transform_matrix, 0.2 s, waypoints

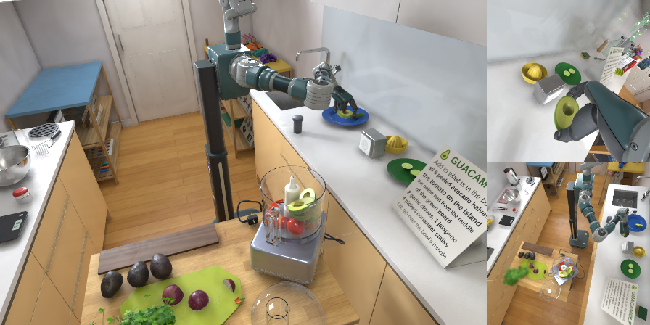R 497 -272 208, 15 3 -99, 43 -90 3, 75, tips 15 2 125, 24 91 126, 7 92 125, -10 42 56, -22 41 51. Base. Camera -342 -1436 886, 22 80 -56, 95 -31 -7
matrix: 0.890 0.431 0.148 0.497 0.431 -0.902 0.035 -0.272 0.148 0.033 -0.988 0.208; gripper: 0.075; thumb: 0.015 0.002 0.125; index: 0.024 0.091 0.126; middle: 0.007 0.092 0.125; ring: -0.010 0.042 0.056; little: -0.022 0.041 0.051
base: 0.000 0.000 0.000

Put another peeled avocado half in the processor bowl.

matrix: 0.939 0.318 0.131 0.454 0.319 -0.948 0.017 -0.322 0.129 0.026 -0.991 0.223; gripper: 0.060; thumb: 0.015 0.016 0.126; index: 0.023 0.083 0.126; middle: 0.006 0.087 0.125; little: -0.021 0.040 0.052
